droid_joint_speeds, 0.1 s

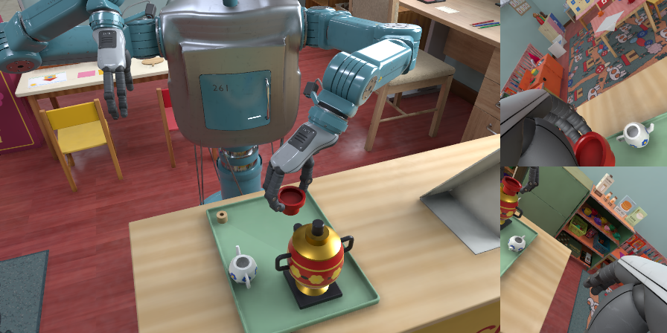R joints 114 64 -56 138 90 -105 71, 406 -242 310, 0 0 -100, 100 0 0, 96, tips 15 -12 123, 21 106 124, 4 106 125. L joints 112 23 -88 66 105 -62 -17, 651 67 223, 0 -1 -100, -53 85 -1, 45, tips 15 -16 124, 21 -75 125, 4 -76 125. Torso joints 195. Base. Camera 1152 -32 682, -79 5 -61, 9 100 -3

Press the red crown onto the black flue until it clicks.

[0.00, 0.00, 0.00, 0.00, 0.00, 0.00, 0.00, 0.00, 0.000, 0.000, 0.000, 0.000, 0.000, 0.000, 0.000, 0.000, 0.000, 0.00, -0.22, 0.22, -0.94, 0.20, -0.39, -0.75, 0.69, 0.000, 0.000, 0.000, 0.000, 0.000, 0.000, 0.000, 0.000, 0.000, 0.000, 0.000, 0.000, 0.00]
